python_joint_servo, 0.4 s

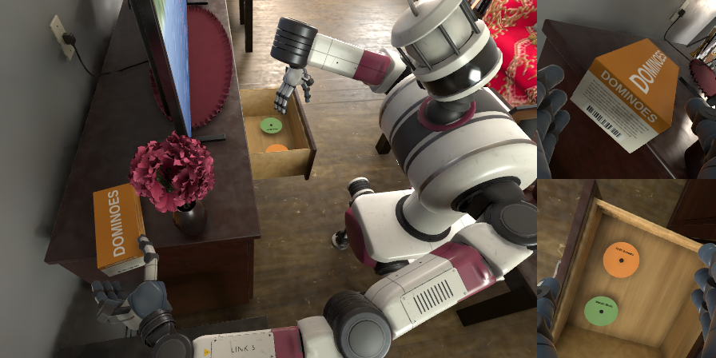R joints 146 -1 -68 122 -102 75 40, 436 -476 373, 0 23 -97, 89 44 11, 123, tips 0 -71 145, 23 70 147, 0 70 147, -23 70 147. L joints 108 22 126 30 136 56 -143, 955 153 497, 51 -84 -17, -68 -52 51, 109, tips 0 65 145, 23 -62 147, 0 -63 147, -23 -62 147. Torso joints 21. Camera 711 401 1117, -13 -57 -81, -99 15 5
right.servo_j([2.545, -0.021, -1.194, 2.126, -1.788, 1.303, 0.701])
right.gripper.move(0.123)
right.move_thumb(0.000, -0.071, 0.145)
right.move_index(0.023, 0.070, 0.147)
right.move_middle(0.000, 0.070, 0.147)
right.move_ring(-0.023, 0.070, 0.147)
left.servo_j([1.893, 0.375, 2.196, 0.527, 2.369, 0.969, -2.492])
left.gripper.move(0.109)
left.move_thumb(0.000, 0.065, 0.145)
left.move_index(0.023, -0.062, 0.147)
left.move_middle(0.000, -0.063, 0.147)
left.move_ring(-0.023, -0.062, 0.147)
torso.move(0.021)

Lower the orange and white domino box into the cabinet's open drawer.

right.servo_j([2.542, -0.020, -1.192, 2.125, -1.786, 1.302, 0.702])
right.gripper.move(0.124)
right.move_thumb(0.000, -0.072, 0.145)
left.servo_j([1.864, 0.391, 2.157, 0.543, 2.504, 0.931, -2.263])
left.move_thumb(0.000, 0.064, 0.145)
left.move_ring(-0.023, -0.063, 0.147)
